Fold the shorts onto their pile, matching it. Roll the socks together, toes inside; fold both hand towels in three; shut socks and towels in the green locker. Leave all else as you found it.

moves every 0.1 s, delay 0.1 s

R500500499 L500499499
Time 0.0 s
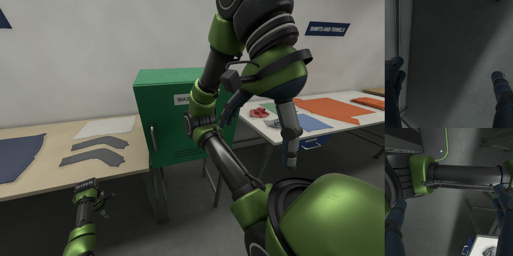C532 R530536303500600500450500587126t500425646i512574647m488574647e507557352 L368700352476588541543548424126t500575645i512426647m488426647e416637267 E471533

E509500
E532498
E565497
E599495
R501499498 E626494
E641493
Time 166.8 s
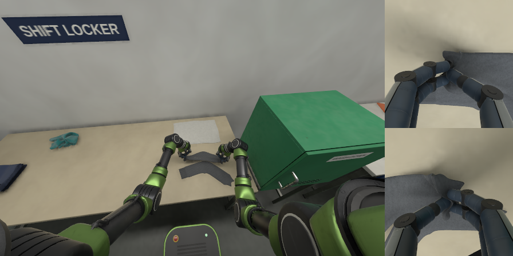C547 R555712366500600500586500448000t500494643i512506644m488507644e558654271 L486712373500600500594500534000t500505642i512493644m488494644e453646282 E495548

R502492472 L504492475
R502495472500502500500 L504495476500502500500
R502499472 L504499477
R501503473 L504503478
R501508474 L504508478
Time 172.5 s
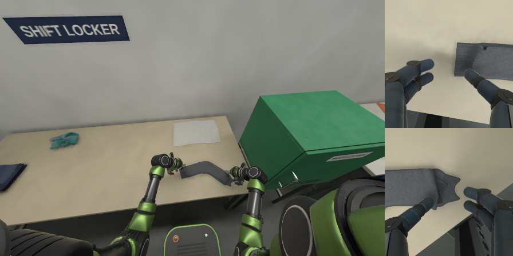C547 R567711333498599515584509446044t500469646i512530647m488530647e549656235 L473707344498599514595497530045t500532646i512470647m488469647e446657245 E495548

R491471504511500502500 L490461495510500502500
R493479503 L493472496507500501500
L496485497
R499496500
L500499499501500500500
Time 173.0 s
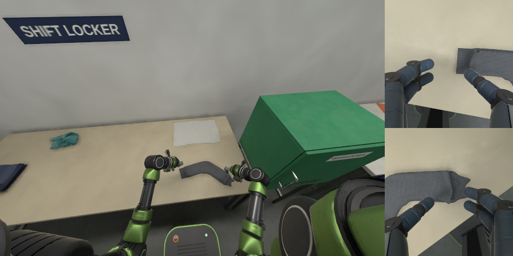C547 R564702335497597525583517447044t500469646i512530647m488530647e548655232 L470694343497597525595496530045t500532646i512470647m488469647e445657240 E495548

hold
L500499499
B504500500
B515501500
B529501500
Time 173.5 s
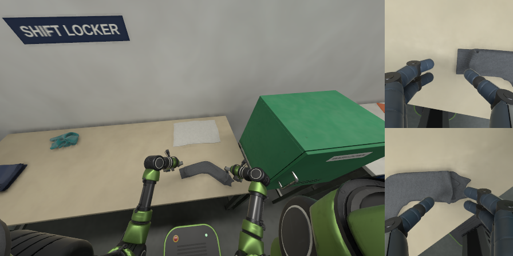C547 R564702335496597526583517447044t500469646i512530647m488530647e547655234 L469694344497596526595495530045t500532646i512470647m488469647e445657241 E495548

B539501500
B539501500
B530502500
hold
hold
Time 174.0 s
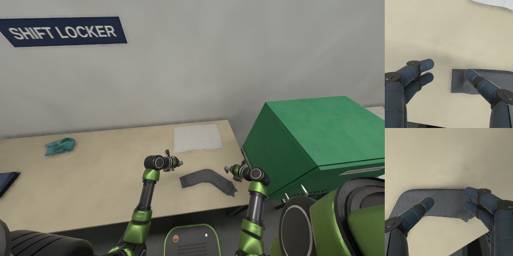C548 R564703333496597524583516447044t500469646i512530647m488530647e548655228 L470695341497597525595496530045t500532646i512470647m488469647e445657235 E495548

hold
hold
hold
hold
hold
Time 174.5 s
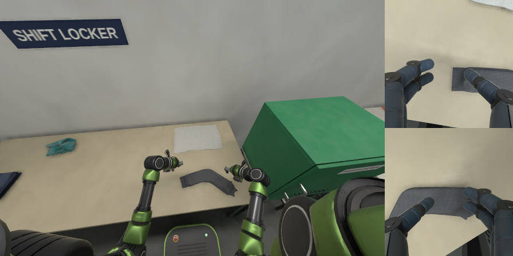C547 R564702336496597526583517447044t500469646i512530647m488530647e547655233 L469694344497596526595495530045t500532646i512470647m488469647e445657241 E495548

hold
hold
hold
hold
hold
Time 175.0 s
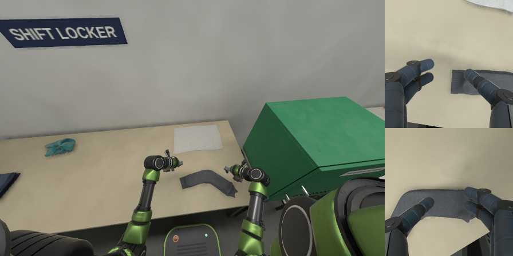C547 R564702335496597526583517447044t500469646i512530647m488530647e547655232 L470694343497597526595495530045t500532646i512470647m488469647e445657239 E495548

hold
R500505495497500500500t500498500i500501500m500501500 L487499497
R499509488495501500500i500502500m500502500 L474498493
R499513483493501500500 L463497491
R499515482493501501500t500498500i500502500m500503500 L460497490
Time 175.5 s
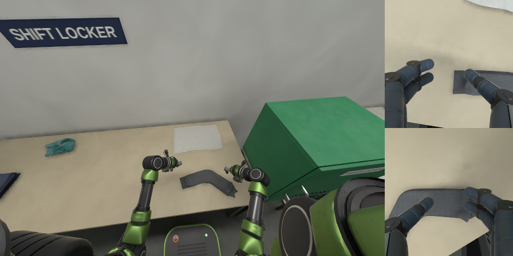C547 R564704332497597522583515446046t500468646i512531647m488531647e547655230 L465694342497597526595495530045t500532646i512470647m488469647e445657237 E495548

R499516482492501501500m500502500 L460497491
R499516483492501501500t500498500i500502500m500502500 L460498492
R499515483492501500500 L460498492
R499515484492501500500t500498500i500502500m500502500 L460498492
R500515485492501500500 L463498492
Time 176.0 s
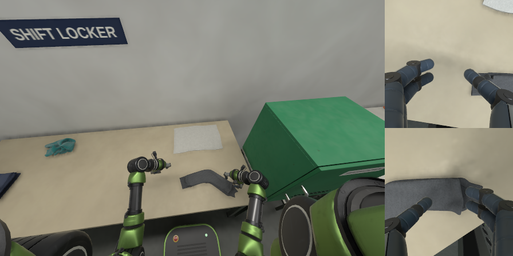C547 R563711325496599511582510444051t500465646i512533647m488533647e547655230 L448693339497597526595495530045t500532646i512470647m488469647e446657235 E495548

R500515486493501500500 L468498493
R500515489495501500500 L476498494
R500515492 L483498496
R500515495499500500500
R500515497
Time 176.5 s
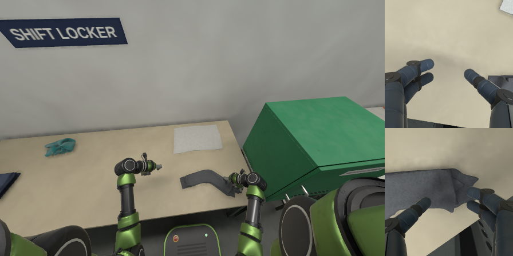C547 R563717321496600503581505442053t500464646i512534647m488535647e547655230 L437693337497597526595495530045t500532646i512470647m488469647e446657236 E495548

R500514499
R500513499
R500509500
hold
R500501499
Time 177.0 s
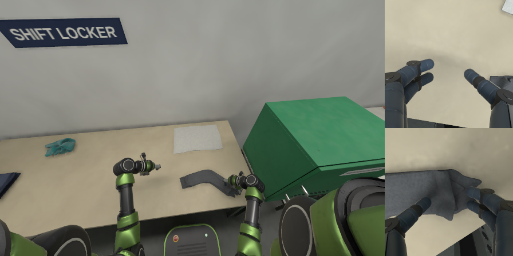C547 R563723321496600503582505442053t500464646i512534647m488535647e547655230 L436692337497597526595495530045t500532646i512470647m488469647e446657236 E495548

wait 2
R500500499
R500501499
hold
R500501499
R500501499
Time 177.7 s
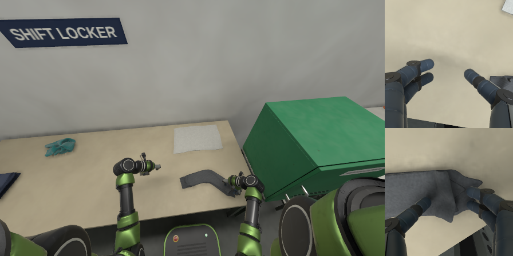C547 R563723320496600503582505442053t500464646i512534647m488535647e547655230 L436692337497597526595495530045t500532646i512470647m488469647e446657236 E495548

R500502499
R500502499
R500502500
R500502500
R500503499
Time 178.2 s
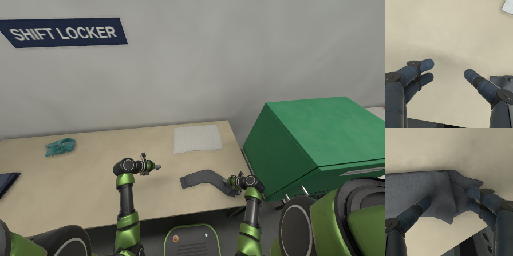C547 R563724321496600503582505442053t500464646i512534647m488535647e547655231 L436692337497597526595495530045t500532646i512470647m488469647e446657236 E495548

R500503499
R500503499
R500503499
R500503499
Ri500501500
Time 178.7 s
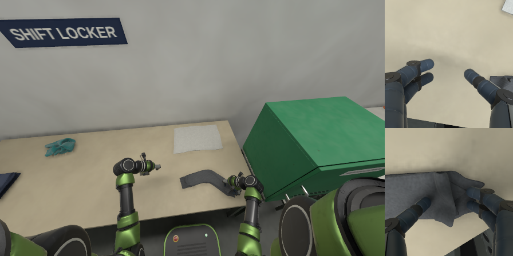C547 R563726321496600503582505442053t500464646i512534646m488535647e547655231 L436692337497597526595495530045t500532646i512470647m488469647e446657236 E495548

hold
L500500499
hold
Rm500501500
Ri500502501
Rt500503499i500499500m500498499
Rt500509498i500494499m500494499
Rt500513497i500490499m500490499
Rt500512498i500490499m500490499
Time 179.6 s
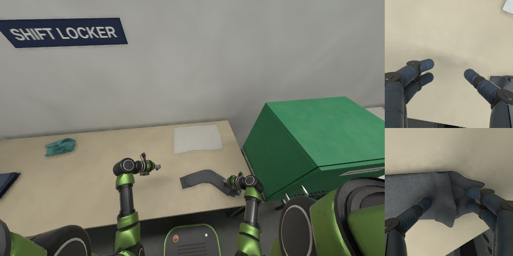C547 R563726321496600503582505442045t500470644i512532645m488531646e547655231 L436693336497597526595495530045t500532646i512470647m488469647e446657236 E495548

R500502499t500512498i500490499m500489499
Rt500506500m500493500
Rt500502500i500497500
Rt500499501i500499501
R500502499m500500501
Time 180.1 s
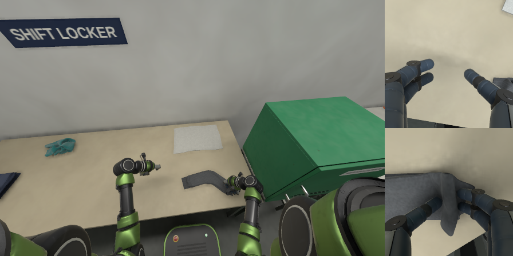C547 R563726321496600503582505442023t500480644i512520645m488520646e547655231 L436693337497597526595495530045t500532646i512470647m488469647e446657236 E495548

Rt500498502i500501502m500501501
hold
Rt500498501
Rt500498501m500502501
Rt500495501i500504501m500504501
Rt500493501i500506501m500507501
Rt500492501i500507501m500507501
R500502498t500493501i500507501m500508501
R500502498t500494500i500506501m500507501
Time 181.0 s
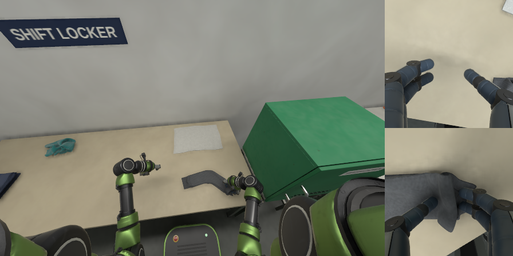C547 R563726321496600503582505442034t500473645i512525646m488524646e547655231 L436693337497597526595495530045t500532646i512470647m488469647e446657236 E495548

Rt500496500i500506501m500507501
Rt500497500m500506501
Rt500502499i500500501m500499500
Rt500512498i500492499m500492499
Rt500521493i500485496m500485496
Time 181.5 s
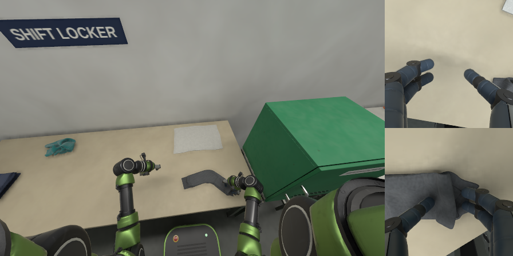C547 R563726321496600503582505442035t500473644i512525646m488525646e547655231 L436693337497597526595495530045t500532646i512470647m488469647e446657236 E495548

Rt500523492i500482495m500482495
Rt500517494i500485496m500485496
Rt500506499i500493499m500493499
R500501499t500499503i500498501m500498501
Rt500497503i500500501m500500501
Rt500496503i500501502m500501502
R500502499t500496503i500502502m500502502
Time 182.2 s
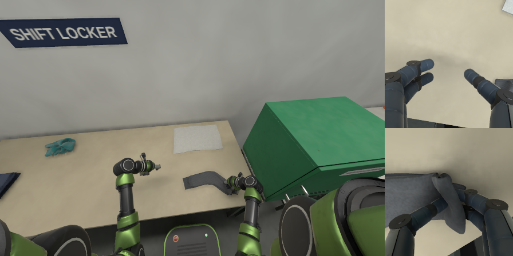C547 R563727321496600503582505442005t500489642i512511644m488511644e547655231 L436693337497597526595495530045t500532646i512470647m488469647e446657236 E495548

Rt500496503m500502502
Rt500496502
Ri500503501m500503501
R500502499t500494502i500505501m500506501
Rt500492503i500508502m500508502
Rt500491503i500508502m500508502
Rt500491502i500507502m500508502
Rt500492501i500506501m500507501
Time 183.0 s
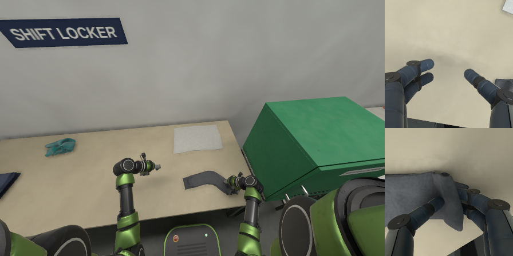C547 R563726321496600504582505442016t500483645i512517646m488516646e547655231 L436693337497597526595495530045t500532646i512470647m488469647e446657236 E495548

Rt500493501i500506501m500507501
R500503499
R500502499t500501500i500500501m500500501
Rt500512496i500492498m500492498
Rt500521492i500484495m500484495
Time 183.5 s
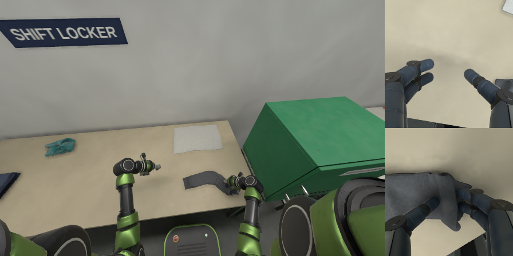C547 R563726321496600503582505442024t500478645i512519646m488519646e547655231 L436693337497597526595495530045t500532646i512470647m488469647e446657236 E495548

Rt500523489i500482493m500482493
R500501499t500517492i500485494m500485494
Rt500511496i500489497m500490497 L500499499
R500501499t500509497i500491497m500492498
Rt500507498i500493498m500493498
R500502499t500505499i500494499m500495499
Rt500502501i500497500m500498500
Rt500500501i500499500m500499500
Rt500499501i500499500m500500501
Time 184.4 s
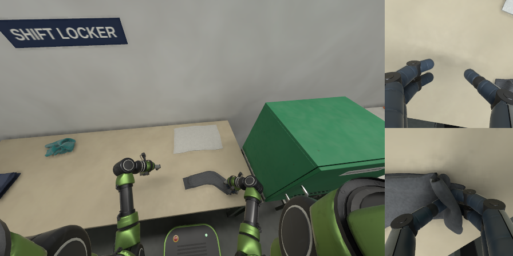C547 R563726321496600503582505442001t500491642i512510645m488510645e547655231 L436693337497597526595495530045t500532646i512470647m488469647e446657236 E495548

Rt500502500i500497500m500498500
Ri500496499m500497499
Rt500508497i500492497m500492497
R500502499t500515493i500487494m500487495
Rt500518490i500484492m500484493
Rt500519489i500483492
Rm500484492
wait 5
R499497499496500496500
R498494499493500491500
R497490500490500487500
R497488501490500485500
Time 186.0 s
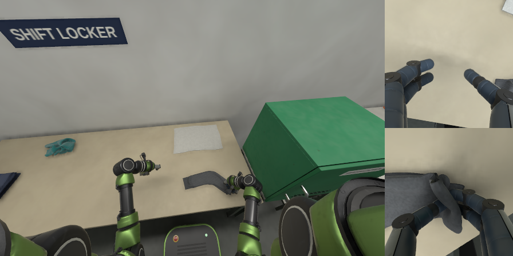C547 R563726321502600498582498442000t500492642i512509645m488509645e549655231 L436693336497597526595495530045t500532646i512470647m488469647e446657236 E495548

R496487502490500485500t500518490
R496488502490500485500
R495489502489500486500
R494491503489500486500
R494492504489500486500
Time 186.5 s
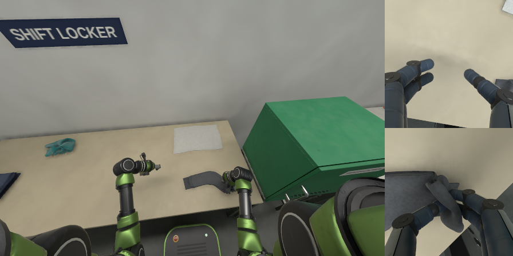C547 R562721321523596484579472445000t500493642i512509645m488509645e554656236 L436692336497597526595495530045t500532646i512470647m488469647e446657236 E495548

R493494504490500485500
R493495505490500485500
R492495504490500485500
R492495505489500486500
R492495505489500486500
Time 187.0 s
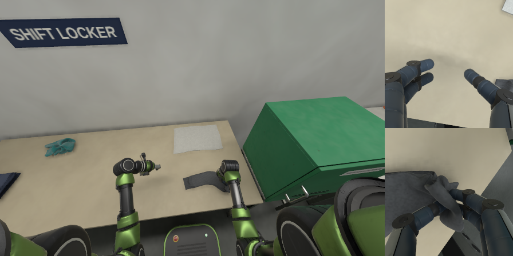C547 R559718323543585470570448451000t500493642i512509645m488509645e555657246 L436692336497597526595495530045t500532646i512470647m488469647e446657236 E495548

R492496505489501486500
R492497505490500486500
R490499506490500486500
R489500507490500486500
R488502508490500486500
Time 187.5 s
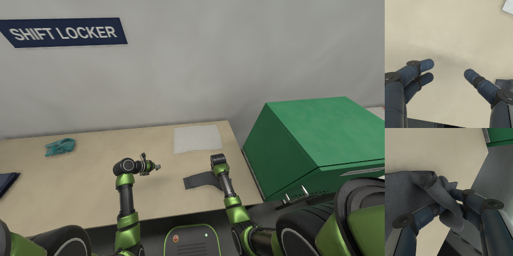C547 R556717325559569458557428460000t500493641i512509645m488509645e553657259 L436692336497597526595495530045t500532646i512470647m488469647e446657236 E495548

R488504508490500486500
R488505508490500486500
R488505508491500487500
R488505507494500491500i500483492
R489505507
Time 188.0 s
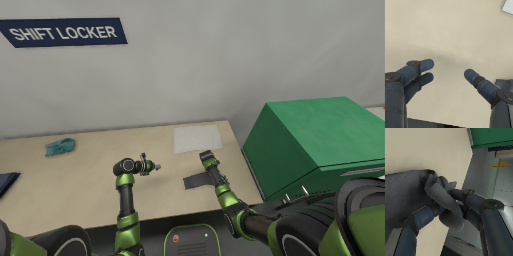C547 R552718328571549449540413472000t500494641i512509645m488509645e546653274 L436693336497597526595495530045t500532646i512470647m488469647e446657236 E495548

R490506506
R492506505
R494505503
hold
hold
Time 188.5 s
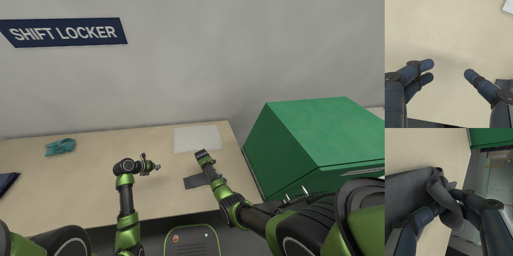C547 R548721331572547449538412473000t500494641i512509645m488509645e544652278 L436692336497597526595495530045t500532646i512470647m488469647e446657236 E495548

hold
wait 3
R500499500501500502500t500515492i500484492m500485493
R500498501503500503500t500513493i500486493m500487494
R499498501504500505500t500509497i500490496m500491497
R499498501505500506500t500497502i500500499m500501500
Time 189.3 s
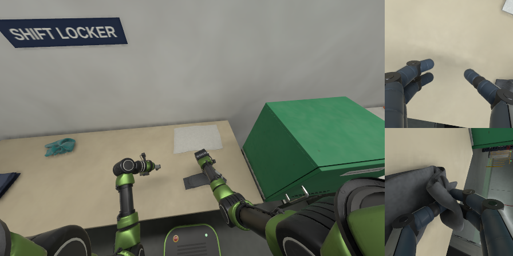C547 R547721331571550450540413471000t500493641i512509645m488509645e545652276 L436693336497597526595495530045t500532646i512470647m488469647e446657235 E495548

R499499500504500506500t500489504i500507501m500508501
R499498501504500506500t500489503i500508501m500508501
R499498501504500505500t500486502i500511501m500511501
R499498501505499506500t500494501i500506501m500505501
R498499501505499506500t500493500i500507500m500507500
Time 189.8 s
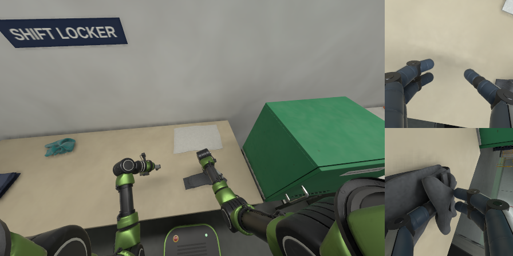C547 R547720332566558453548419466022t500479645i512519646m488519646e547654273 L436693336497597526595495530045t500532646i512470647m488469647e446657236 E495548

R498499501505500506500
R496500502505500508500i500504500m500504500
R495500503507500510500t500498500i500503500m500503500
R494500504508500511500
R493501504509500512500t500499500
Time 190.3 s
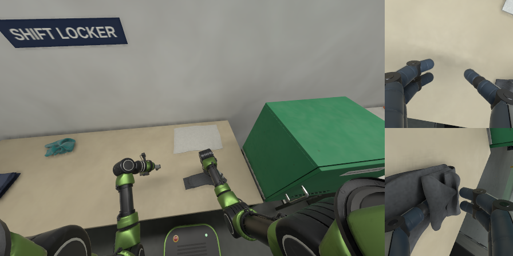C547 R545721333559569458557428460033t500474645i512525646m488525646e549655268 L436693336497597526595495530045t500532646i512470647m488469647e446657236 E495548

R493501505509500512500m500501500
R492501505509500512500t500499500i500501500m500501500
R493501505509500512500t500499500
R492501505509500512500t500498500i500501500m500501500
R492501505509500513500i500501500m500501500
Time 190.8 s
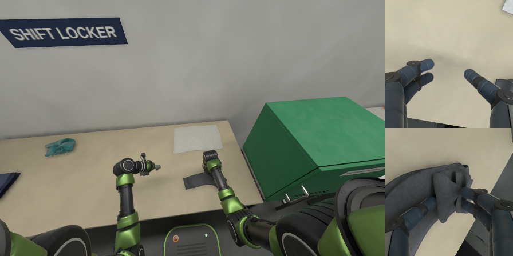C547 R541722336546583468568444452036t500473645i512526646m488526646e551656262 L436693336497597526595495530045t500532646i512470647m488469647e446657236 E495548

R492501505509500512500i500501500m500501500
R492501505508500512500
R491500506508500511500i500501500m500501500
R490499507508500511500
R490498507508500511500t500499500i500501500m500501500
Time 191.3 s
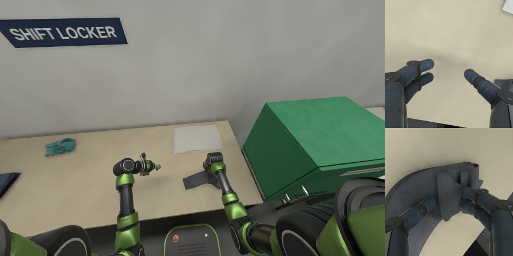C547 R537722339531593478576462447038t500472645i512527646m488527647e553657257 L436693336497597526595495530045t500532646i512470647m488469647e446657236 E495548

R491496505508500511500
R494493503508500511500t500499500i500501500m500501500
R500488498510500509500
R506482495512500507500t500499500i500501500m500501500
R511477490514499506500t500499500i500501500m500501500
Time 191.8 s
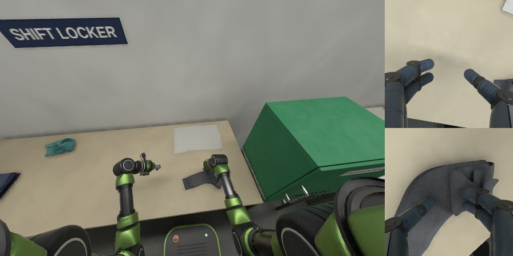C547 R534720341517598490580481443040t500471645i512528647m488528647e555657250 L436693336497597526595495530045t500532646i512470647m488469647e446657236 E495548

R515473488515499505500t500498500i500502500m500502500
R516471486515499505500t500499500
R517471485515500505500t500499500
R517471485515500505500t500499500
R517472486514500504500
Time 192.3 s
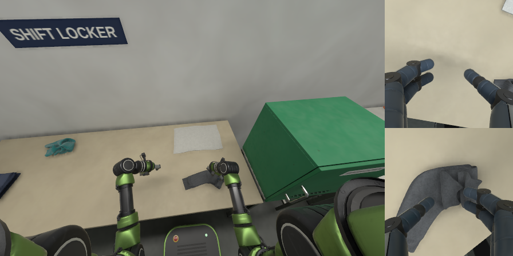C547 R540709337508599511581500442043t500469645i512530647m488530647e556656232 L436693336497597526595495530045t500532646i512470647m488469647e446657236 E495548

R512480490510500503500
hold
R502497498
hold
hold
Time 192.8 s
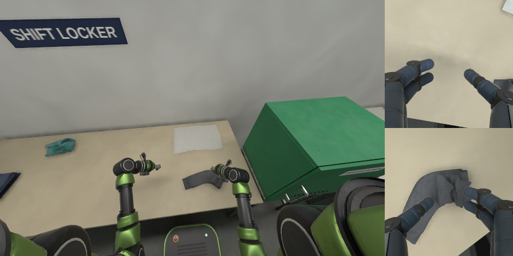C547 R544702334505597522581509442044t500469645i512530647m488530647e555654226 L436693337497597526595495530045t500532646i512470647m488469647e446657236 E495548

hold
R505505496501499506500t500501500i500499500m500499500
R509511492501498512500
R514516489502497516500t500504499i500497499m500497499
R514517489503497518500t500501500i500499500m500499500
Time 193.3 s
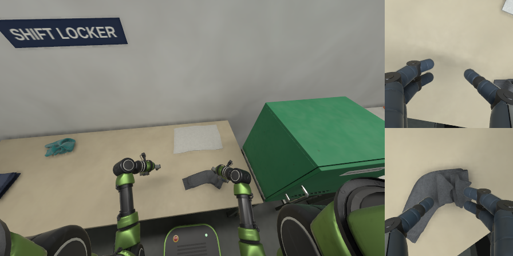C547 R545705333497597522581515443043t500469645i512529647m488529647e552654224 L436693336497597526595495530045t500532646i512470647m488469647e446657236 E495548

R514518489503497518500t500503500i500497500m500497500
R514518490503498518500t500499500i500501500m500501500
R513518491503498518500t500500501i500500501m500500501
R511517492502498517500i500501500m500501500
R508516494502498513500
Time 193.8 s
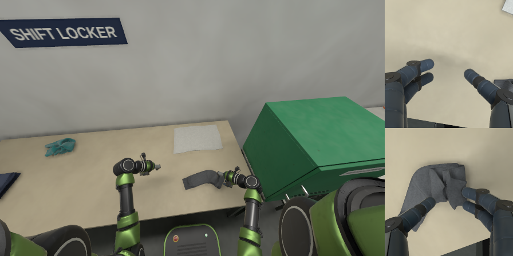C547 R550712329471592526576538447040t500471646i512528647m488528647e545654228 L436693336497597526595495530045t500532646i512470647m488469647e446657236 E495548

R505514496
R501514498
R499513500
R498513500
R498512501
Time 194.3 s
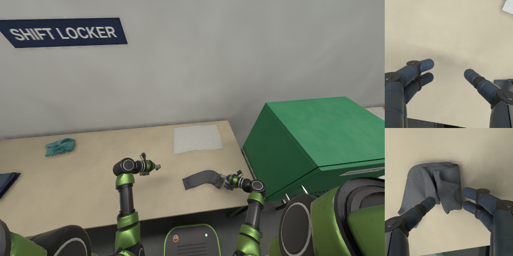C547 R551718328463589526573546449040t500471646i512528646m488528646e545655232 L436693336497597526595495530045t500532646i512470647m488469647e446657236 E495548

R498512500
R497512501
hold
R499504500
hold
